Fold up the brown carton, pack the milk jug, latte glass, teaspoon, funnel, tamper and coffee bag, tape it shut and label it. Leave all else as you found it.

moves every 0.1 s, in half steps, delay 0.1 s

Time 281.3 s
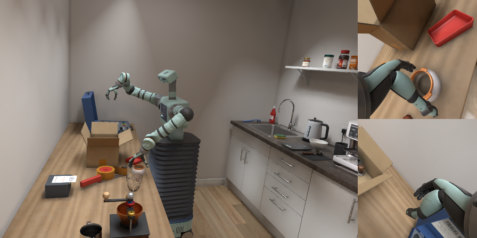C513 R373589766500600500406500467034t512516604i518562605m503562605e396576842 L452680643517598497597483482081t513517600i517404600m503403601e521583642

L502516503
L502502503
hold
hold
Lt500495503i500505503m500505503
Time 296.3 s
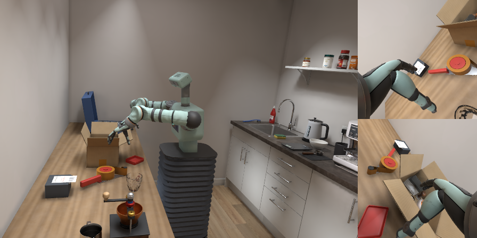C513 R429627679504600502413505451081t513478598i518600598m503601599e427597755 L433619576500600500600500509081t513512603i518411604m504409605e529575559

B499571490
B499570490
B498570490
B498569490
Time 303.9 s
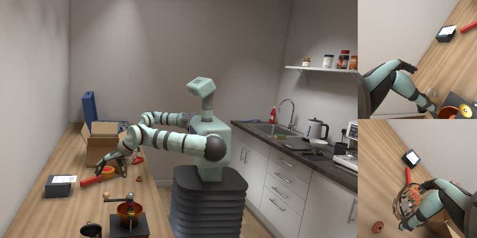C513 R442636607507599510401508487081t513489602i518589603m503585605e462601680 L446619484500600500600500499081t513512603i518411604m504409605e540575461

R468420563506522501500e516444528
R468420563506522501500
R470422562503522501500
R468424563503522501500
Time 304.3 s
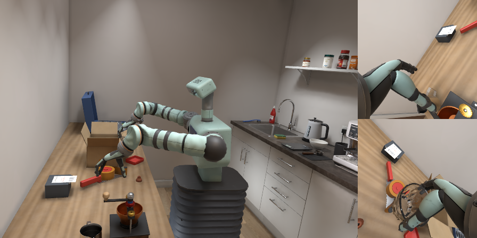C513 R434617622509599512401508506081t512488602i518589603m503585605e467584689 L446619484500600500600500499081t513512603i518411604m504409605e540574461

R466428564504522502500
R465442570501522502500
R461458578501522502500
R458476584501522502500e518508526
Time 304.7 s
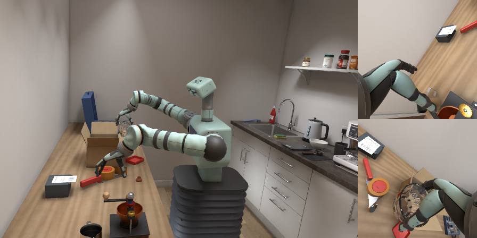C513 R426605636510599511403508521081t512488602i518589603m503585605e472577693 L446619484500600500600500498081t513512603i518411604m504409605e540574461

R456492588501522502500t499515502i499492502
R455506589501522502500
R456516588501522504500
R458524587499522506500t499512502i499489504m501486501
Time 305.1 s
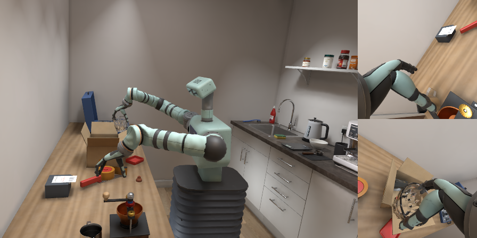C513 R415605655512599509408507537081t513491603i518591602m503587605e476579699 L446619484500600500600500499081t513512603i518411604m504409605e540575461

R458528584498522504500
R458530584498522504500
R458532584496522505500t498511502i499486504
R458534584496522505500
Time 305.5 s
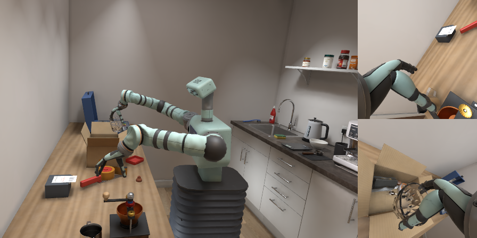C513 R405612674511599505415506553081t513490603i518593602m503587606e479584703 L446619484500600500600500499081t513512603i518411604m504409605e540575461

R458534584497522507500
R459536582497520507500
R459538579497520507500
R467538569496518508500
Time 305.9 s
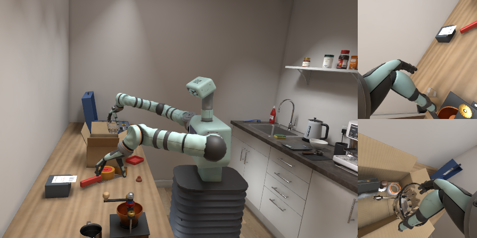C513 R394622695507600499426506567081t513489603i518592602m503587606e478591703 L446619484500600500600500499081t513512603i518411604m504409605e540575461

R474536554496516505500t497513502i499489503m501487500
R483526538498512504500
R489514522499506506500
R496504508
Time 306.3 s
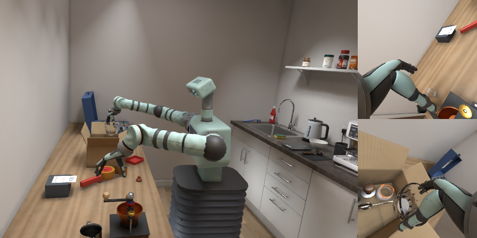C513 R389628704504600496432506574081t513489603i518591602m504587606e476594702 L446619484500600500600500499081t513512603i518411604m504409605e540575461

R502498499
hold
hold
hold
hold
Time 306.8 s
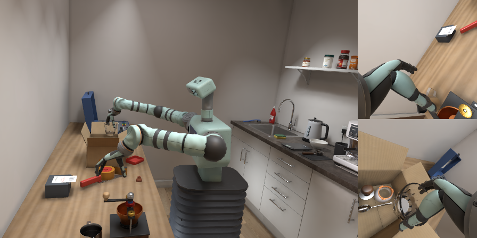C513 R388629704503600496432505574081t513489603i518592602m504587606e477594702 L446619484500600500600500499081t513512603i518411604m504409605e540575461

R503496498
hold
R503494498t497511501i499488503
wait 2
R502532499m501485500
R500572500
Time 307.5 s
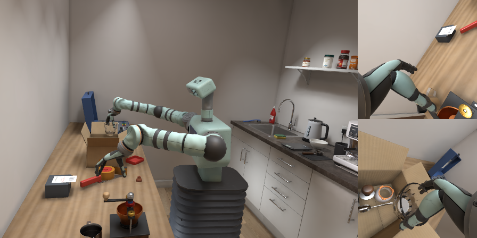C513 R388630704503600496432505574081t512491603i518591602m504587606e477596702 L446619484500600500600500499081t513512603i518411604m504409605e540574461

R501584502
R503582501500502500500
R504582499
R504580499
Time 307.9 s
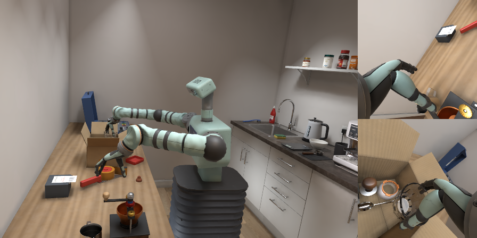C513 R388650704504600496433505574081t512491603i518591602m504587606e477604701 L446619484500600500600500499081t513512603i518411604m504409605e540575461

R504570499
R503558501
R502544499
R503528498
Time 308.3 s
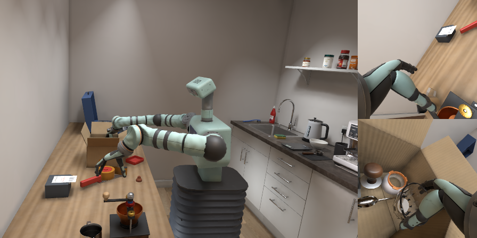C513 R388664704504600496433505574081t512491603i518591602m504587606e476610700 L446619484500600500600500499081t513512603i518411604m504409605e540575461

R503512498
hold
Rt499509502i499488504m500485501
hold
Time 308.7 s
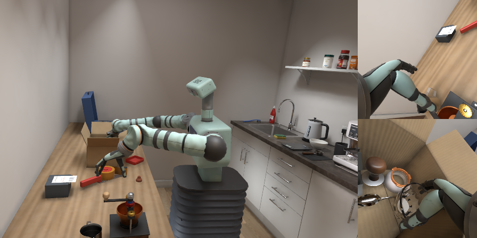C513 R388668704503600496433505574081t512491603i518591602m504587606e476612699 L446619484500600500600500499081t513512603i518411604m504409605e540575461

R501496502
hold
Rt498512502i499488503m501487501
hold
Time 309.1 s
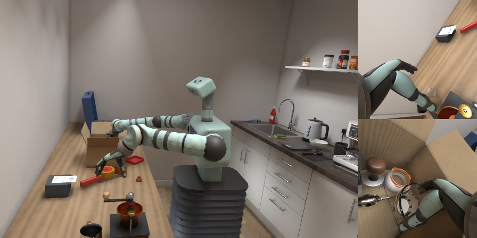C513 R388668704503600496433505574081t513488602i518591603m503586606e476612699 L446619484500600500600500499081t513512603i518411604m504409605e540575461

R504498499t498510502i499491503m501490501 Lt500501500i500498499m500499500
Rt499504501i500496501m500495500 Lt500506497i500493496m500494497
Rt500499500i500499500m500499500 Lt500507497i500493496
Rt500498500i499500500m500501500 Lt500505497i500493496m500495497
Rt500499500i500501500m500501500 Li500494496
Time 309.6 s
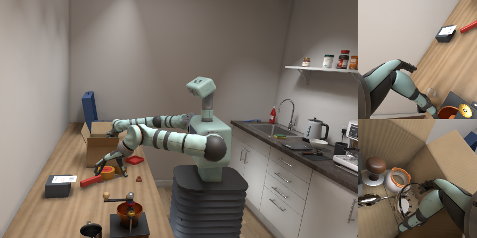C513 R388668704504600496433505574081t513484601i519592602m503588606e476612699 L446619484500600500600500499081t513518600i517407603m503404602e540575461

Rt499500500i500502499m500502499 Li500495497
Rt500498499i500504497m500504497
Rt499493496i499509494m500508496 Lt500500499
Rt500496497i499510493
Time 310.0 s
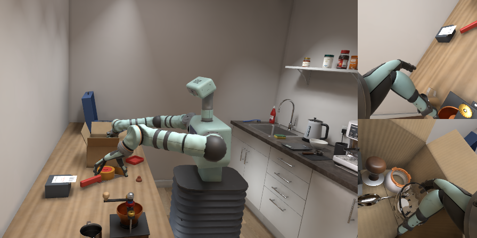C513 R388668704504600496433505574081t513482600i518598599m503592604e476612699 L446619484500600500600500499081t513518599i517406602m503403601e540575461

Rt500499498i499504497
Rt500502500i500499501
R503476501t500502501i500496504
R503450501i500495504
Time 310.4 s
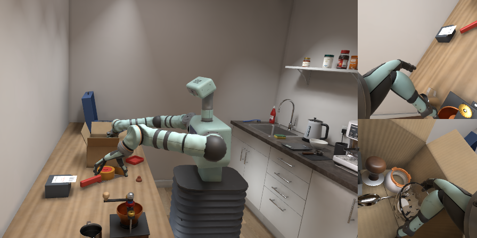C513 R388667704503600496433505574081t513481599i518601597m503596602e476611699 L446619484500600500600500499081t513518599i517406602m503403601e540575461

R504428499i500495503
R504412499
R505412494500498500500
R509416489500494500500
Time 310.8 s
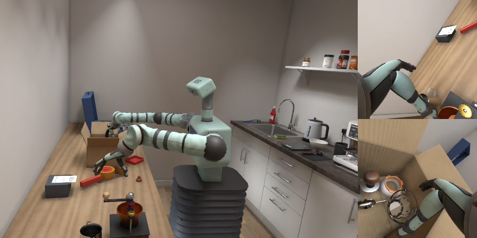C513 R388649703503600496433505574081t513482599i518596600m503596602e477604702 L446619484500600500600500499081t513518599i517405602m503403601e540575461

R517432479497482499500
R525450466496470501500
R532464461494466502500
R534470457494464502500
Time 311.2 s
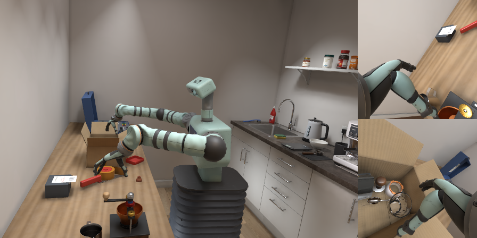C513 R393638697503600495420506559081t513482599i518596600m503596602e483598707 L446619484500600500600500498081t513518599i517405602m503403601e540575461

R533472456497462502500
R533474456497462502500 L501496497
R533474453497464502500 L494482473503506498500
R533474453499464503500 L485466442507512495500
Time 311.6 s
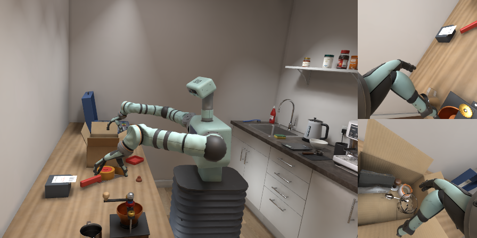C513 R400632687503600494406505534081t513482599i518596600m503596602e489595712 L445617482501600501600499497081t513518599i517405602m503403601e539575461

R534472455499462503500 L479478427507516495500
R534472455499462503500 L477506421507516495500
R532474454501464502500 L480538429508516497500
R532474454501464502500 L484564441508516497500
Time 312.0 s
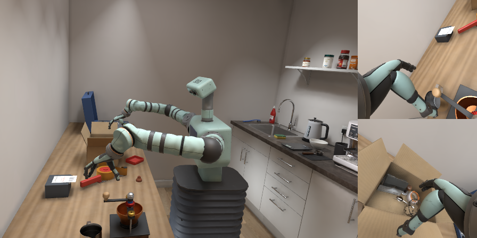C513 R408626677502600496400502507081t513482599i518596600m503596602e494592715 L440619466505600507599496484081t513518599i517405602m503403601e534578461

R533472453501462502500 L486582454507516495500
R534474455504464502500 L491590465507516495500
R531476460502468503500 L494584473507516495500
R527478465501472502500 L496570476505514497500i501498498
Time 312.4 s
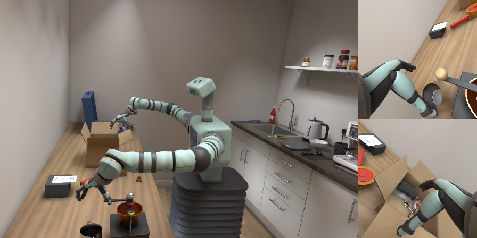C513 R414621667500600499402500480081t513482599i518596600m503596602e496589716 L438638457510599513596494471081t513518599i517405601m503403601e525589461

R522484475502478499500 L497552485503508498500
R514488485500486500500 L499534491502506499500
R509492492500492500500 L499514496i500497498
L502502499
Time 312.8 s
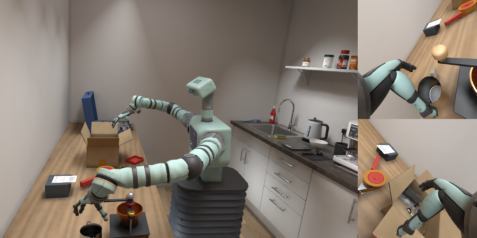C513 R418619663500600500405500468081t513482599i518596600m503596602e496588716 L437647454512598514594493466081t513518599i518406602m503403601e521595463

hold
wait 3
R501498502
R501498504
R502498503
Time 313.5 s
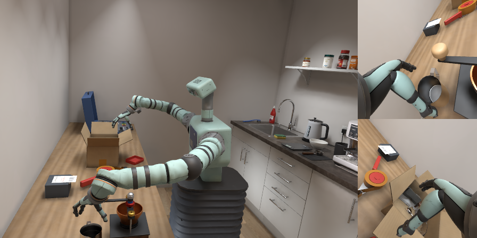C513 R417619663500600500405500468081t513482599i518596600m503596602e496589716 L437647454512598514594493466081t513518599i518406602m503403601e521595463

hold
hold
L502528503i500497498
L501558504500502500500i500497498e487528506
L499564503i500497498e484530509
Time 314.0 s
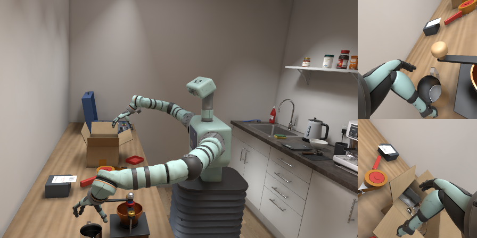C513 R418619663500600500405500468081t513482599i518596600m503596602e496589716 L437652454512598514594493466081t513518599i518406602m503403601e520598463

L501556502500502500500i500497498e484530509
L501544502i500497498
L502534503i500497498
L502518503
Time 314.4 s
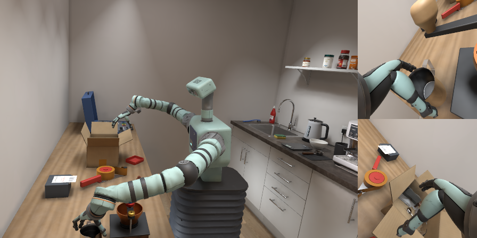C513 R417619663500600500405500468081t513482599i518596600m503596602e496589716 L437664455513598514593493465081t513518599i517406602m503403601e518603465

hold
Li501496497
Li501496496
Lt500498502i500503501m500503502
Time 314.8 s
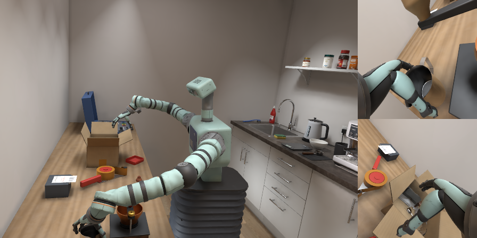C513 R417619663500600500405500468081t513482599i518596600m503596602e496589716 L437666455512598514593493465081t513518599i518405602m503403601e517604465

Lt500495503i500510504m500505503
L503496501i500506503m500506503
Lt500494503i500505503m500506503
Li500501500m500505501
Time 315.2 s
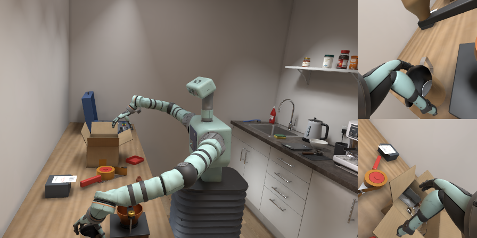C513 R417619663500600500405500468081t513482599i518596600m503596602e496589716 L437666455512598514593493465081t513514602i518411604m503408604e518604465

Lt500496502i500499500m500505501
Lt500499500m500505500
Lm500506500
Lm500505500
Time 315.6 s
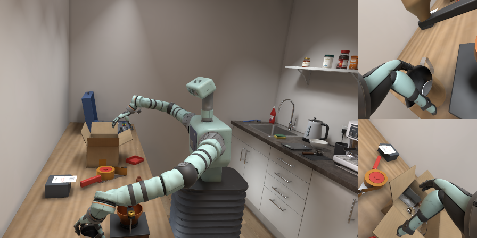C513 R418619663500600500405500468081t513482599i518596600m503596602e496589716 L437666455512598514593493465081t512515601i518409603m504414605e518604465

Lm500505500
Lt501490504i500505502m500501501
Lt501483505i500509503m500503500
Lt500476506i499514504m500507500
Lt500478504i499515504m500509500
Li499515503m500509500
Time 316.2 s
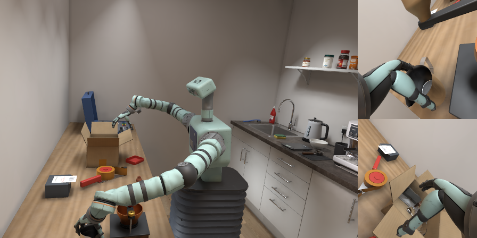C513 R418619663500600500405500468081t513482599i518596600m503596602e496589716 L437666455512598514593493465079t513508604i518414605m503417605e517604465

Li499514503
L503494501t499482503
L502474499
L500450500
L497430499
L494416499i500508502m501510500
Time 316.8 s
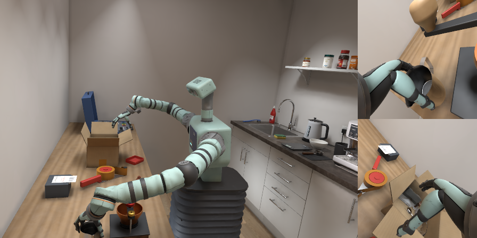C513 R417619663500600500405501468081t513482599i518596600m503596602e496589716 L436659454512598514593493465079t512508604i518415605m503417605e518599464

L492408498
L490404500
L494398499
L497396499
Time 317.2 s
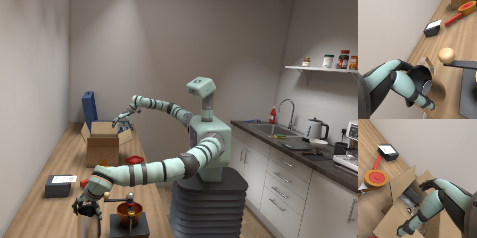C513 R417619663500600500405500468081t513482599i518596600m503596602e496589716 L434639454512598514593493465079t512508604i518414605m504417605e517591465

L501394502
L502394503
L502394506
L501396512t501484503i499510502
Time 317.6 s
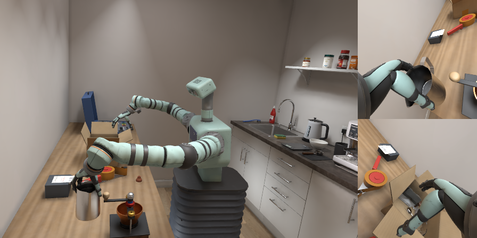C513 R418619663500600500405500468081t513482599i518596600m503596602e496589716 L434616454512598514593493465079t512508604i518414605m504417605e514582467

L501402523
L502410538
L505428557500504500500
L508450575500506500500
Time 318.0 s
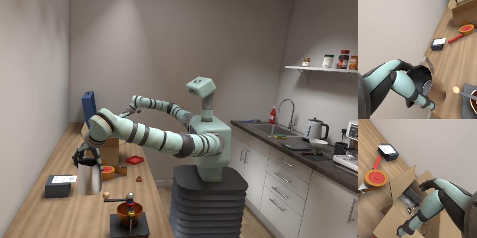C513 R417619663500600500405501468081t513482599i518596600m503596602e496589716 L433598458512598514593493465079t512508604i518416605m504418605e512576469

L511474587500508500500
L515494596500510500500
L516504601502510499500
L515508604503510501500
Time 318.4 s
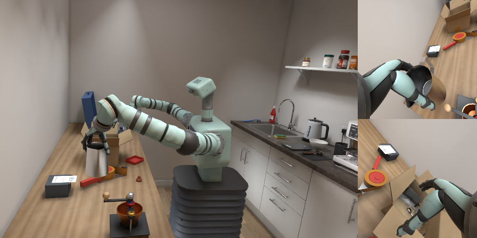C513 R417619663500600500405500468081t513482599i518596600m503596602e496589716 L435592477513598512591493459079t512508604i518416605m504418605e517574468

L515510604503512501500
L515512604502514499500
L512514603502514499500i500507502m500509501e484500509
L510516603503514501500e481498511
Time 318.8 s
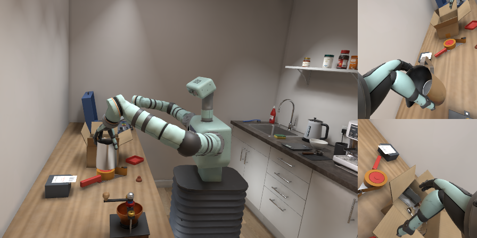C513 R417619663500600500405500468081t513482599i518596600m503596602e496589716 L438595503515598511586492450079t512508604i518416605m504418605e517574468

L510518603503514501500
L511516597502514499500
L508510558
L505502518501502502500
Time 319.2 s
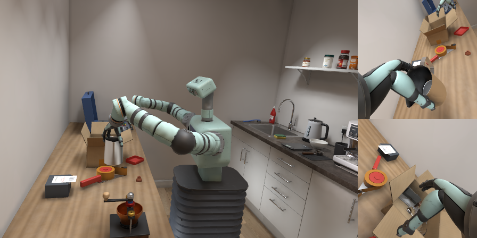C513 R417619663500600500405500468081t513482599i518596600m503596602e496588716 L439599523516598509581492442080t512508604i518413605m504418606e511574470

hold
L503496498
hold
hold
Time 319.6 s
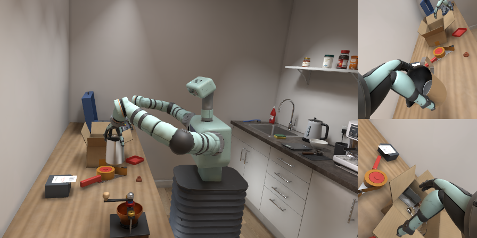C513 R418619663500600500405500468081t513482599i518596600m503596602e496588716 L439599524515598510581493442080t512508604i518413605m504418606e511574470

L502496499t500485503i500511503
hold
L502496499
hold
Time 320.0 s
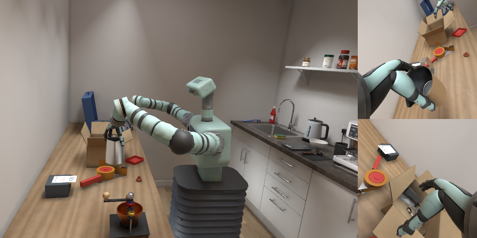C513 R417619663500600500405500468081t513482599i518596600m503596602e496588716 L439599524516598510581493442081t512510603i519413605m503419606e511574470

hold
hold
B500496500
B501490500
B502483500
